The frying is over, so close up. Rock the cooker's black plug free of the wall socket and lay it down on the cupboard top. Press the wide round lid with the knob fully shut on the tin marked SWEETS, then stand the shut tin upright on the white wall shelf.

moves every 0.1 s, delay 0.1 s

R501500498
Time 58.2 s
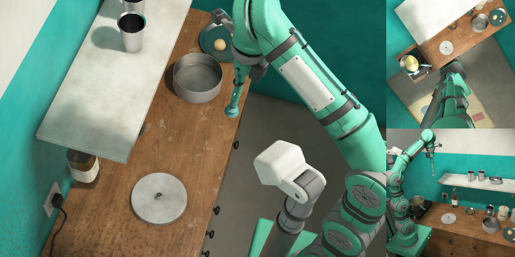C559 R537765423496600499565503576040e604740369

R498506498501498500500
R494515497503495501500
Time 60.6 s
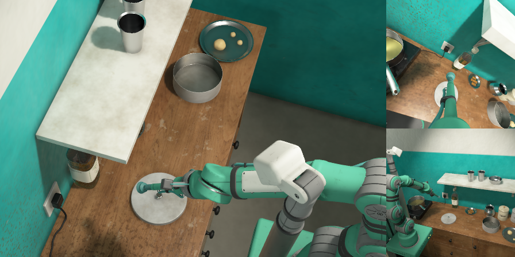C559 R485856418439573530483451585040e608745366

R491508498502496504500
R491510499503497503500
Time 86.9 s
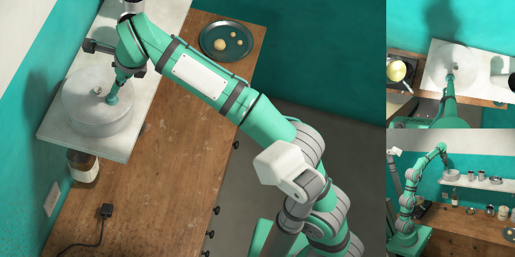C559 R467794448472595515494483598040e568751389

hold
R501500498
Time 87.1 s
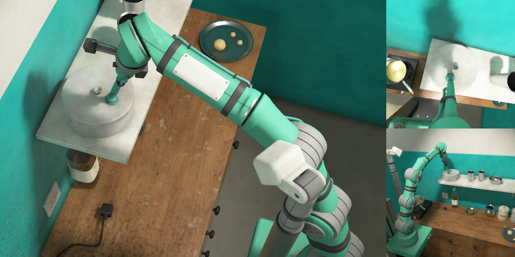C559 R467794448472595515494483598040e569751389

R502498497
R504495496
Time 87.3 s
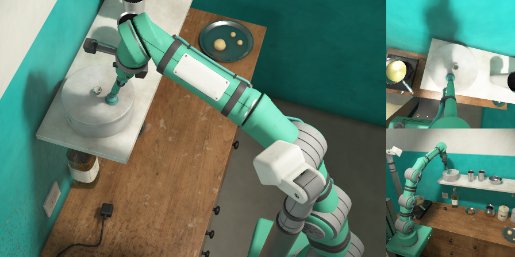C559 R467793448472595515494483598040e569751389

R509492493
R514488491
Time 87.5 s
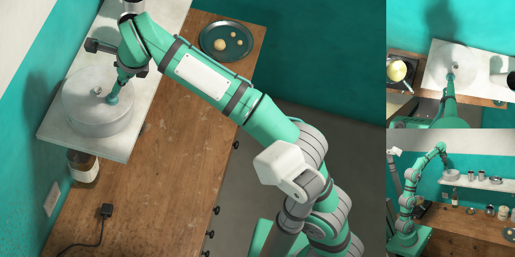C559 R468792447472595515494483598040e569750389

R520485487
R527487483
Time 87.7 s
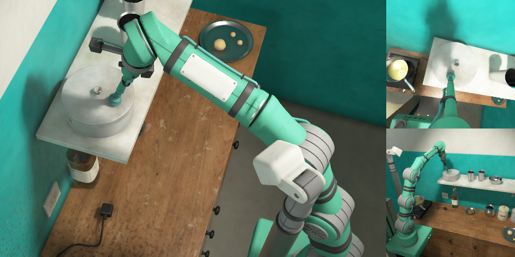C559 R471789445472595515494483598040e572749387

R532488479501500501500
R535488477
